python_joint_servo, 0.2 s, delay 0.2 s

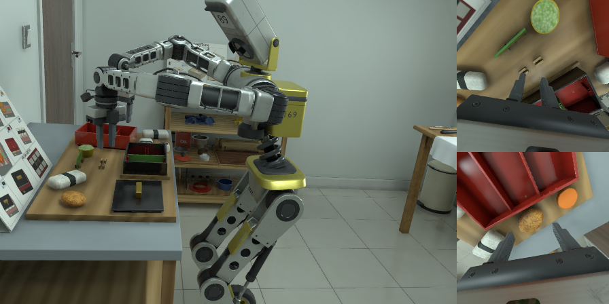R joints 113 43 -119 91 -79 82 -21, 490 -265 92, 1 -12 -99, 90 -43 6, 78. L joints 99 17 -100 74 -79 86 3, 514 65 91, 0 0 -100, -80 -60 0, 30. Torso joints 369. Base. Camera 439 1413 537, -22 -92 -32, -98 20 10
right.servo_j([1.977, 0.753, -2.075, 1.585, -1.371, 1.436, -0.375])
right.gripper.move(0.078)
left.servo_j([1.736, 0.302, -1.739, 1.295, -1.384, 1.502, 0.045])
left.gripper.move(0.030)
torso.move(0.369)
base.move(0.000, 0.000, 0.000)

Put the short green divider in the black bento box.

left.servo_j([1.686, 0.137, -1.708, 0.894, -1.404, 1.545, -0.675])
